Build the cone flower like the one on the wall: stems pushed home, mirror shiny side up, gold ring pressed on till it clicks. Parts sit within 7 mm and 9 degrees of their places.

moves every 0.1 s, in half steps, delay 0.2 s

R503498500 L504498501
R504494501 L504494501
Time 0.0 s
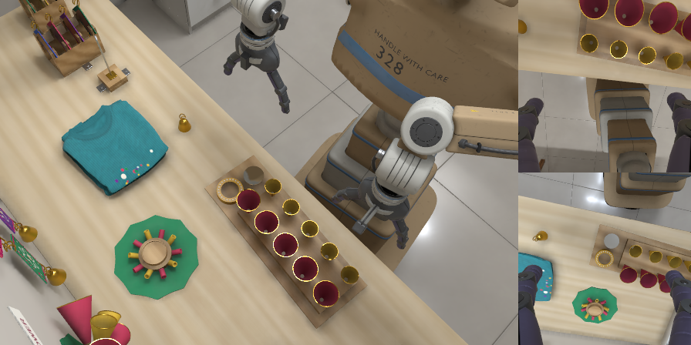C564 R501700394500600500578500438126t500426646i500574647e494622449 L555717330500600500422500563126t500575646i500426647e610636329

R504484501e487502491 L503484500e497492500
R503470503e478496486 L503472500e496480499
R501460501e479486484 L501460501e496468499
R503452500e485478484 L503452503e497462503
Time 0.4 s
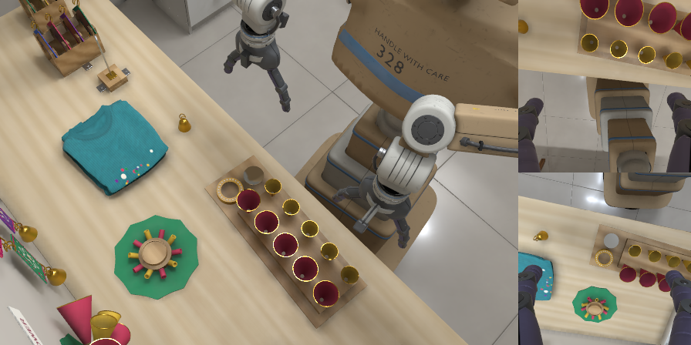C564 R501698394500600500578500438126t500426646i500574647e494622449 L556715330500600500422500562126t500575646i500426647e610635329

R504444501e492470488 L503444503e497458506
R504450501e497466492 L504450501e497460503
R504458501e498464493 L504458501e497464500
R503460500e500462494 L503460500e497464500
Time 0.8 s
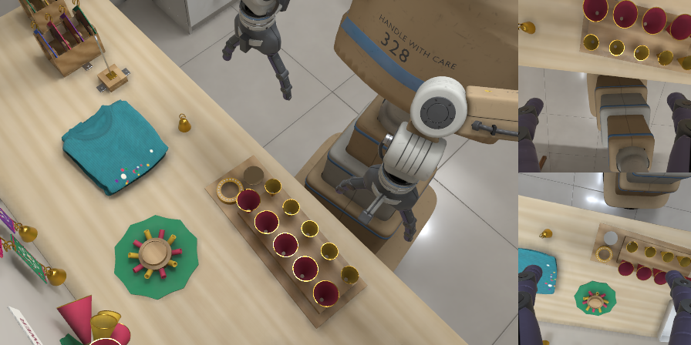C564 R501688394500600500578500438126t500426646i500574647e490617447 L555706330500600500422500563126t500575646i500426647e610626329

R503458500e501460496 L503458500e496464502
R504456501e501458496 L504456501e496462502
R504454501e501458496 L504456501e497462500
R503454500e501458496 L504456501e497460500
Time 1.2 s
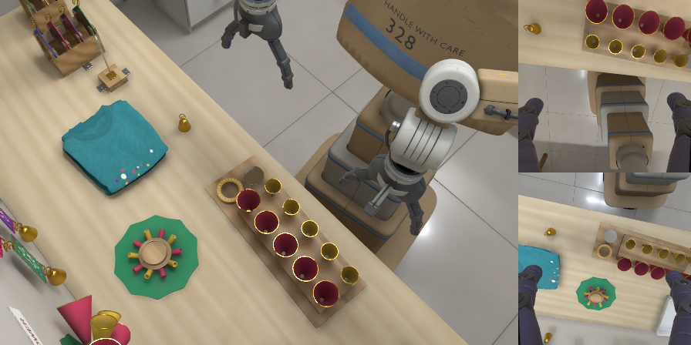C564 R501678394500600500578500438126t500426646i500574647e490609447 L555696330500600500422500562126t500575646i500426647e610618329

R504458501e501460496 L504458501e497464500
R504458501e501460496 L504458501e496464502
R504456501e501460496 L503458503e496464502
R503456500e501460496 L503458503e496464502
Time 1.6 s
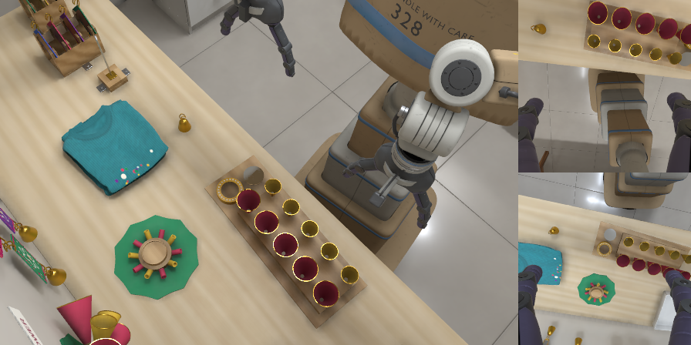C564 R501669394500600500578500438126t500426646i500574647e490599447 L555686330500600500422500562126t500575646i500426647e610609329

R503464500e498464496 L503464500e496468499
R504474501e494470495 L503474500e494476495
R503486503 L503486500
hold
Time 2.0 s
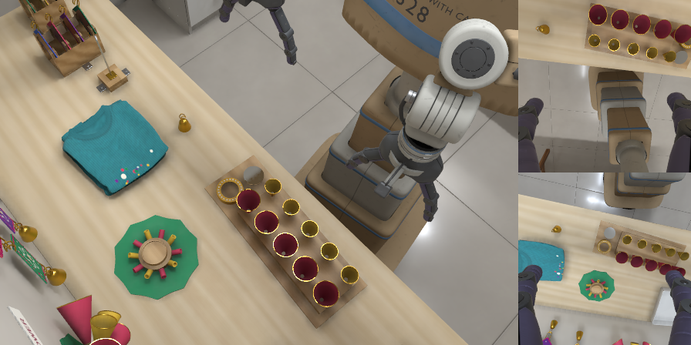C564 R501661394500600500578500438126t500426646i500574647e490591447 L555679330500600500422500563126t500575646i500426647e610601329

hold
hold
hold
hold
R506500500
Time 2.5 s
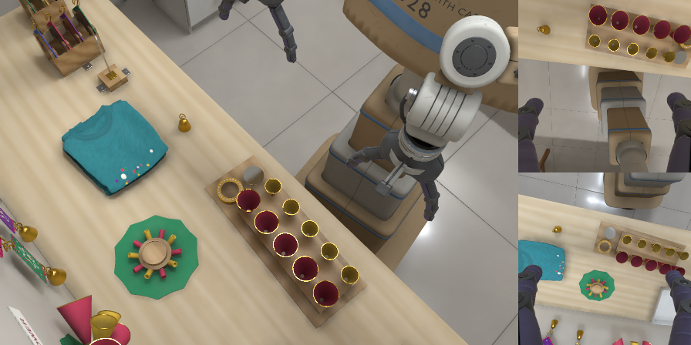C564 R501660394500600500578500438126t500426646i500574647e490589447 L555678330500600500422500563126t500575646i500426647e609599328

R511506497500498497500
R518518492501494493500
R526530489501492487500
R537542485502492480500e476540473
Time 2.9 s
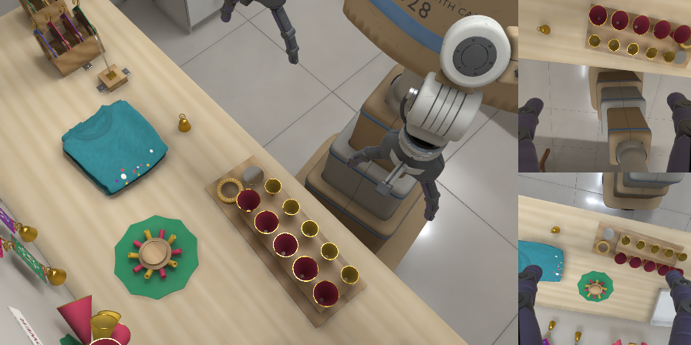C564 R502662393502600500579499438126t500426646i500574647e489589446 L555678330500600500422500562126t500575646i500426647e609599328

R547550483503490476500e470552468
R557556484501488472500e470560468
R568560483500488467500e467570471
R580564486499490462500e466584472
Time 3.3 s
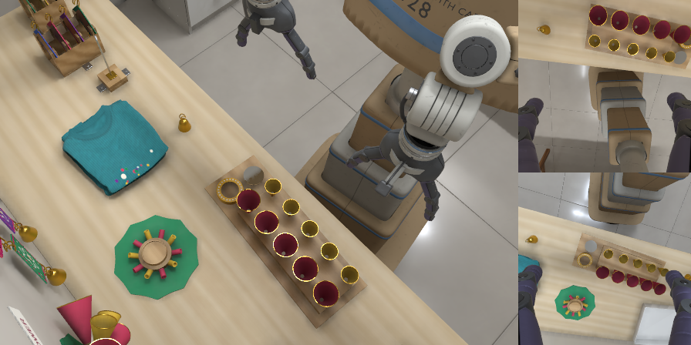C564 R509670390515599503582489443126t500426646i500574647e485597441 L555678330500600500422500562126t500575646i500426647e609599328

R587562490498492458500e468596476
R595558493499496453500e473600482
R595548496500500452500e478606488
R599542497499502448500e481618497
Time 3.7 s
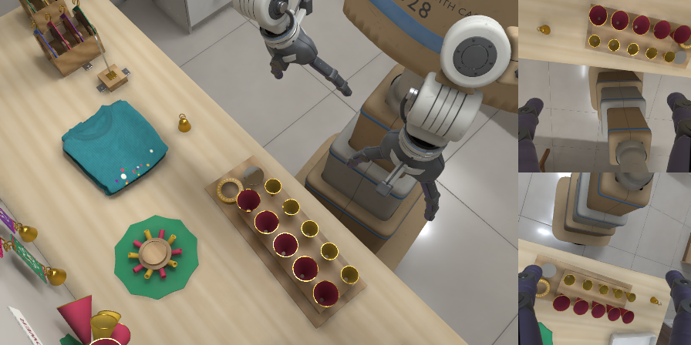C564 R529686387544589505579464450126t500426646i500574647e478615435 L555678330500600500422500562126t500575646i500426647e610599328

R595532499497506449500e488618505
R594522501500512449500e497616516
R584512500502516450500e503608524
R574508499502518450500e509606532
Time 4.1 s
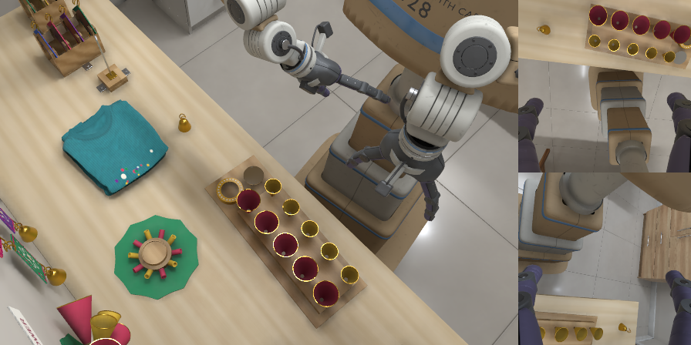C564 R550694386574567503559438448126t500426646i500574647e474639434 L555678330500600500422500562126t500575646i500426647e610599328

R562502497503520455500e513596536
R552498496505522459500e519590539
R539498495505522464500e522578541
R531498495505522467500e524566543
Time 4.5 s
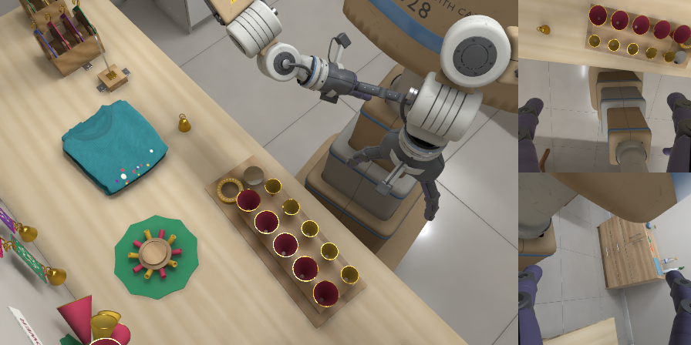C564 R564695385591540495530425442126t500426646i500574647e476661440 L555678330500600500422500563126t500575646i500426647e610599328

R522498496504520471500e522554538 L504498501
R517498496504518477500e520546534
R511498497505514483500e517534529
R508498497505512486500
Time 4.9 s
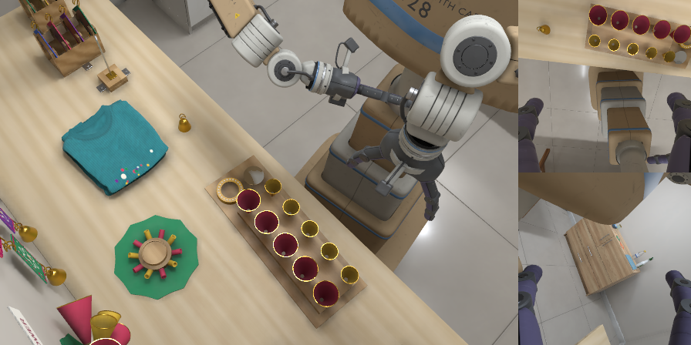C564 R571695383597516480499423436126t500426646i500574647e481676449 L555678330500600500422500563126t500575646i500426647e610599328

R505498497502508491500
R506498500501504496500
R504498501
hold
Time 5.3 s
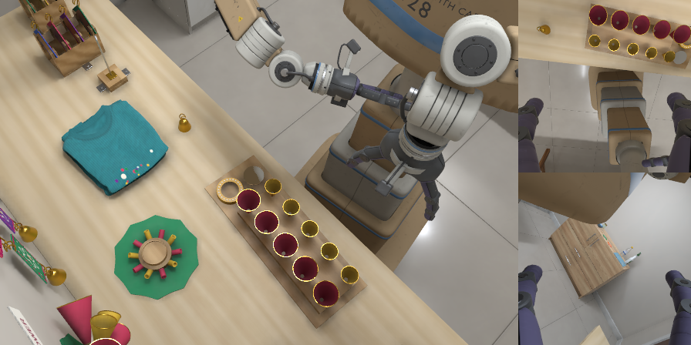C564 R572694382596508473487426434126t500426646i500574647e484681454 L555678330500600500422500562126t500575646i500426647e609599328

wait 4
R506496503
hold
hold
R503498500
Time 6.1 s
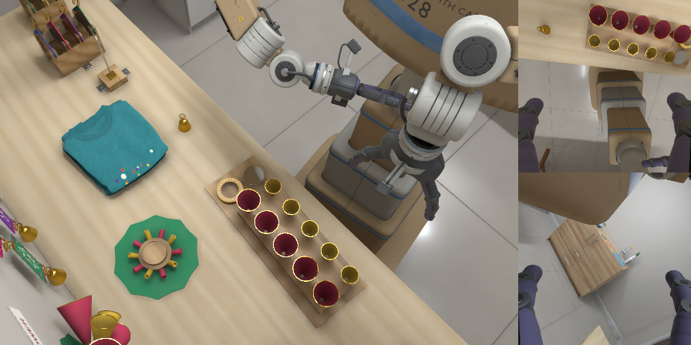C564 R572694382596507472487426434126t500426646i500574647e484682455 L555678330500600500422500563126t500575646i500426647e609599328

hold
R504498498501504499500
R504498498504508493500
R504500498505510488500e515522522
R504502498506514484500
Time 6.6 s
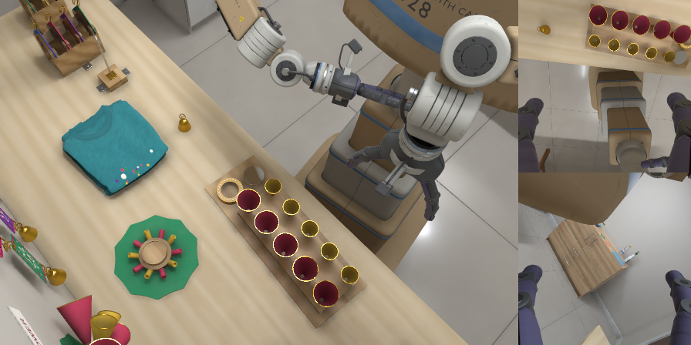C564 R573694382595506470484427434126t500426646i500574647e484682455 L555678330500600500422500562126t500575646i500426647e609599328

R503504497509520481500
R498508496510526480500e533534551
R494514497513528477500e540536560
R489520501517530475500e543530566
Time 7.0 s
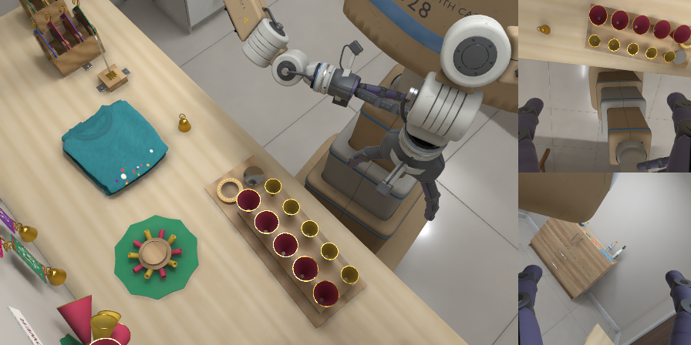C564 R573695381592498461470433433126t500426646i500574647e488687462 L555678330500600500422500563126t500575646i500426647e610599328

R483526504520536475500e547524574
R476534508521538476500e550518579
R470544516526540477500e554510583
R466552526528540477500e557500586
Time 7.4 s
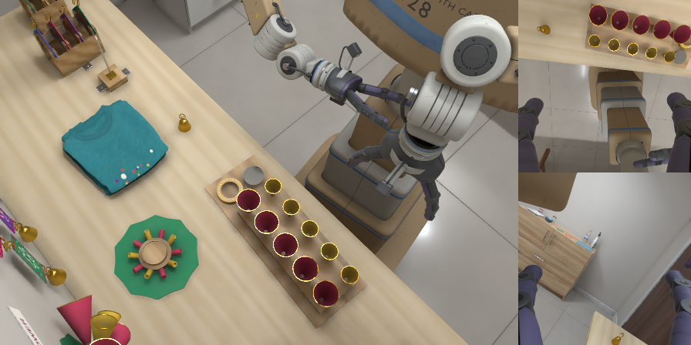C564 R569699381579488440444449435126t500426646i500574647e497694476 L555678330500600500422500562126t500575646i500426647e609599328

R465556536530542481500e556490585
R466562544532540483500e554480583
R465564554532538486500e551472578
R465564563535538488500e547464574
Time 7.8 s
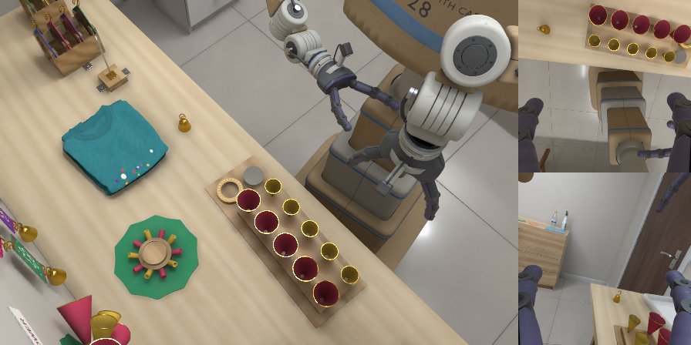C564 R560712387553494415417475450126t500426646i500574647e509694495 L555678330500600500422500562126t500575646i500426647e609599328

R467560570533536490500e542460570
R471556574531532493500e537456560
R477550573531526495500e533454551
R481542572528524496500e528456544
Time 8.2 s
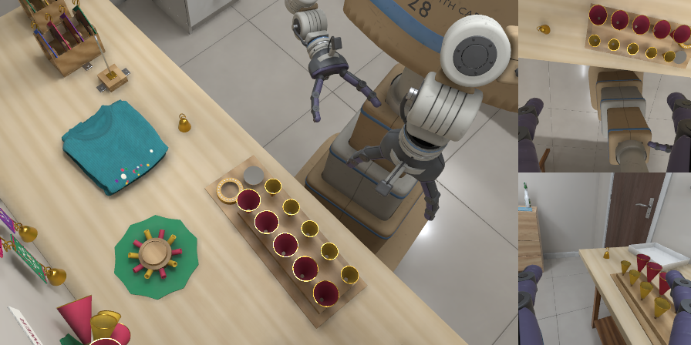C564 R551727401529513405405494470126t500426646i500574647e519686511 L555678330500600500422500562126t500575646i500426647e609599328

R484534566524520497500e522460536
R488526559520516499500
R491518549517512499500
R495514536513510501500
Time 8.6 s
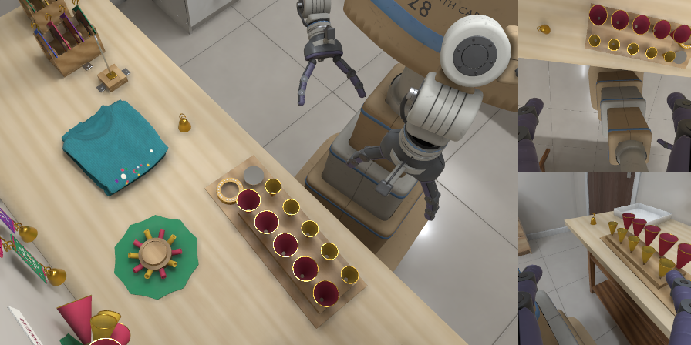C564 R546737416514531406401501485126t500426646i500574647e525676521 L555678330500600500422500562126t500575646i500426647e609599328

R498508523507506501500
hold
hold
hold
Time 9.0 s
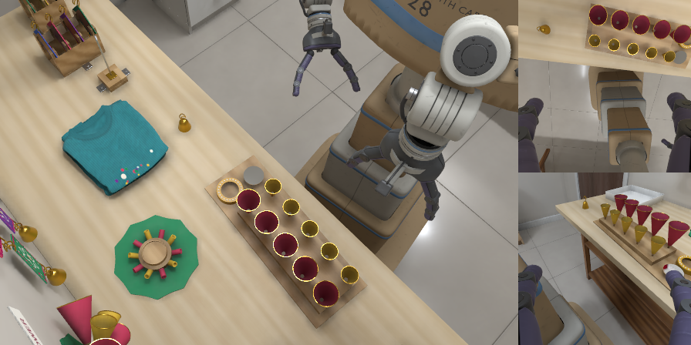C564 R544740423509539408400502491126t500426646i500574647e526671525 L555678330500600500422500562126t500575646i500426647e609599328

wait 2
B501498505
B505495515
B509490529
B513486542
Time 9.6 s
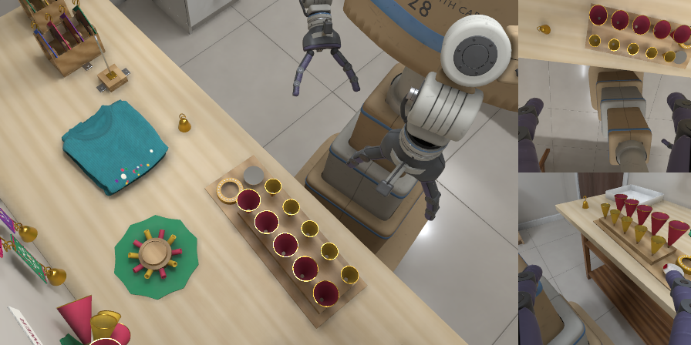C564 R544740423509539408400502491126t500426646i500574647e525671524 L556678330500600500422500562126t500575646i500426647e609599329

B517482554
B520479562
B522477569
B523476573
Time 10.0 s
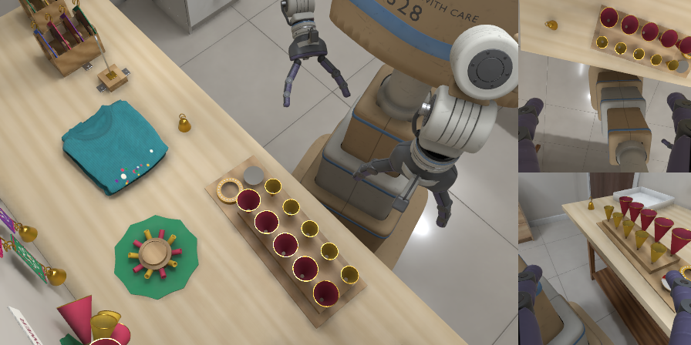C564 R536740415520539410402502479126t500426646i500574647e506671514 L559678324500600500415500552126t500575646i500426647e612599330

B523476573
B523477571
B522478568
B518480559
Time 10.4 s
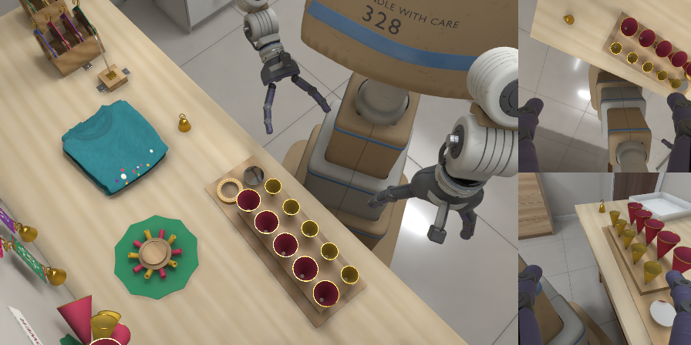C564 R525740400539539416409502459126t500426646i500574647e474671490 L567678316500600500406500533126t500575646i500426647e618599333

B515483549
B512487540
B508492526
B504495513
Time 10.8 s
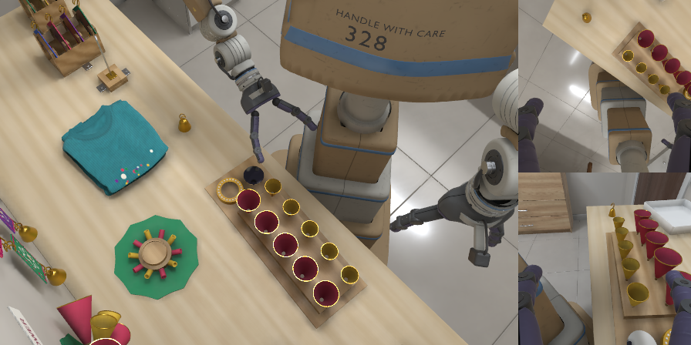C564 R518740385554539425418502442126t500426646i500574647e452671464 L575678310500600500401500515126t500575646i500426647e623599336

hold
hold
hold
hold
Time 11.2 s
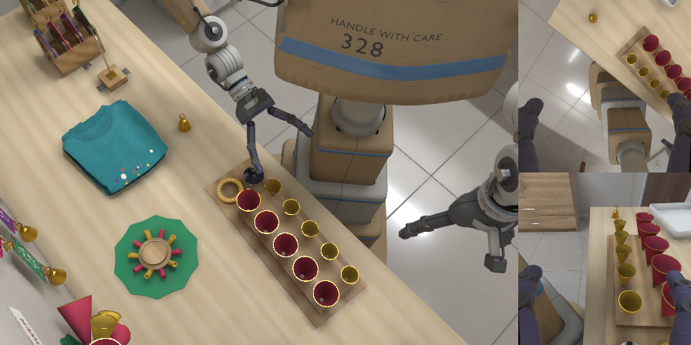C564 R517740380557539428421502438126t500426646i500574647e447671456 L578678309500600500400500510126t500575646i500426647e624599337

R499496504t500503500i500497500
R495496509t500512500i500488500
R485500511t500512500
R472510510t500510500i500489500
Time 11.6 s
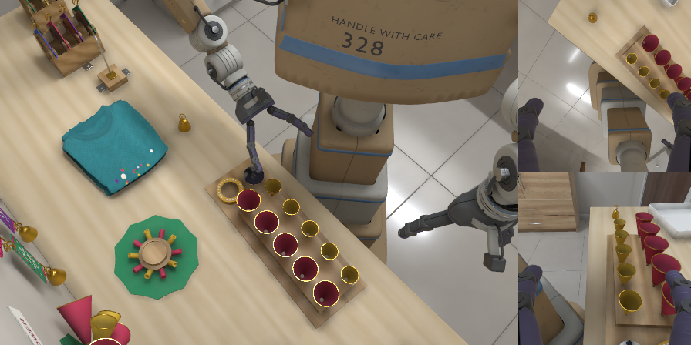C564 R517740381557539428421502438126t500426646i500573647e446671456 L577678309500600500400500510126t500575646i500426647e623599337

R456528498t500507500i500490500
R440550483497502500500t500505500i500489500
R433564464t500505500i500489500
R432570450t500506500i500489500
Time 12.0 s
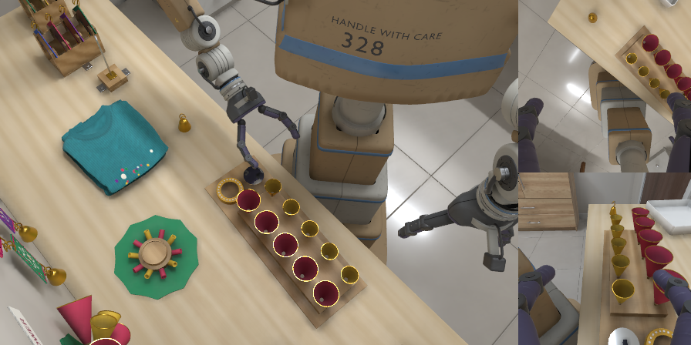C564 R510743382557539428421502438102t500440647i500559647e444670455 L577678309500600500400500510126t500575646i500426647e623599337

R440566444t500507500i500489500
R455558446500500503500t500508500i500489500
R473544455t500508500i500489500
R490530467t500508500i500488500
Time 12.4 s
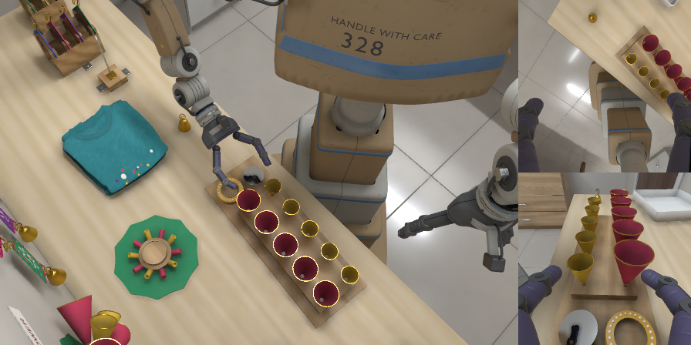C564 R495758372557537427421501439081t500448647i500545647e445679447 L577678309500600500400500510126t500575646i500426647e623599337

R500516482t500508500i500488500
R505506491t500507500i500494500
R505500497t500511500i500495500
Rt500512499
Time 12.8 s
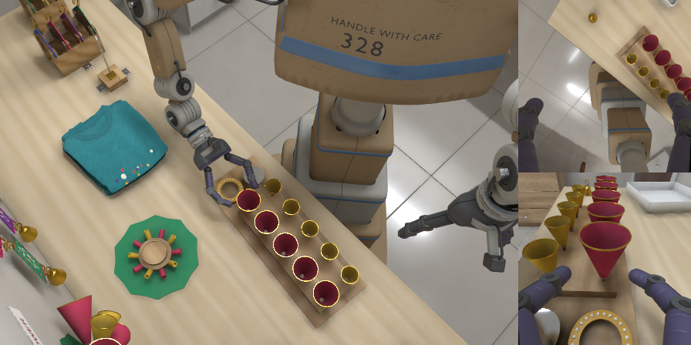C564 R491766364557537427421500439057t500458647i500532647e447686441 L577678309500600500400500510126t500575646i500426647e623599337

Rt500505499i500491498
Rt500518495i500470489
Rt500506499i500492498
Rt500501501i500508502
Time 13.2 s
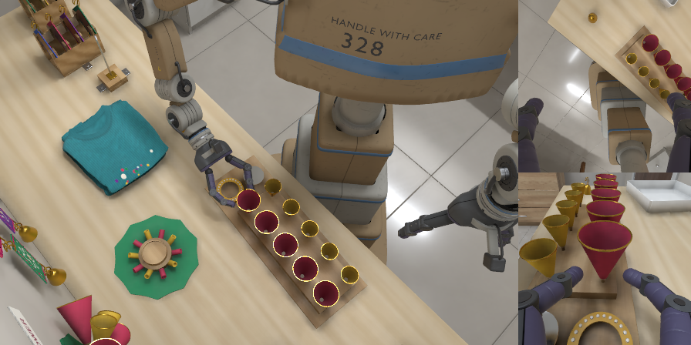C564 R492766363557538427421500439041t500469646i500527647e448686441 L577678309500600500400500510126t500575646i500426647e623599337

R501496501
hold
hold
Rt500499500
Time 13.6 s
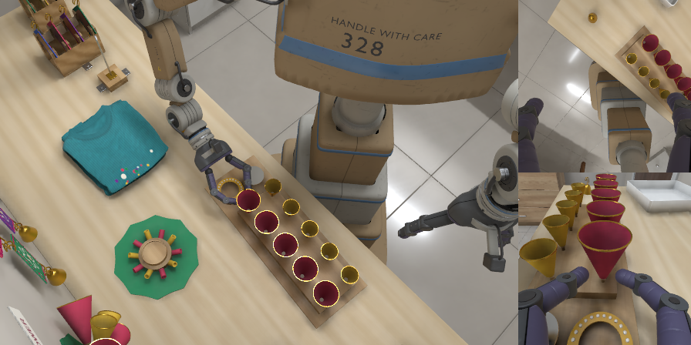C564 R492766363557538427421500439031t500475646i500522646e448686441 L577678309500600500400500510126t500575646i500426647e623599337

hold
hold
R508500494
R514502488i500499500
R516504485t500504499i500494499
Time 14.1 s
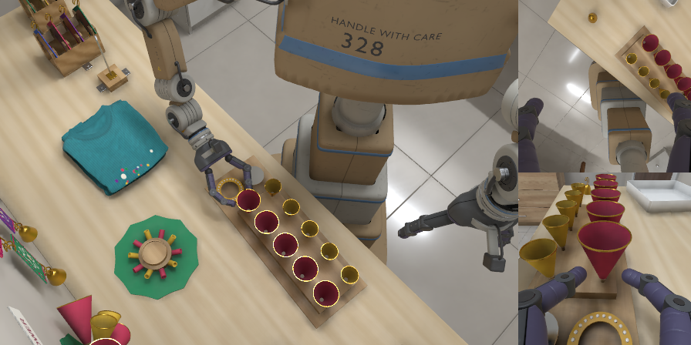C564 R492766363557538427421500439036t500473646i500526647e448686441 L577678309500600500400500510126t500575646i500426647e623599337

R518506483t500501500i500499500
R515506486t500503500i500495499
R511504488t500500501i500502501
R507500493
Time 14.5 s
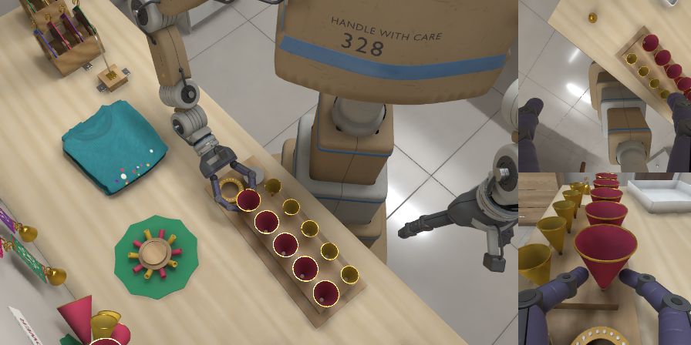C564 R495768359557538427421500439031t500475646i500523646e449689439 L577678309500600500400500510126t500575646i500426647e623599337

R504498498t500499500
Ri500501500
Rt500506500i500494500
Rt500511500
Rt500505500
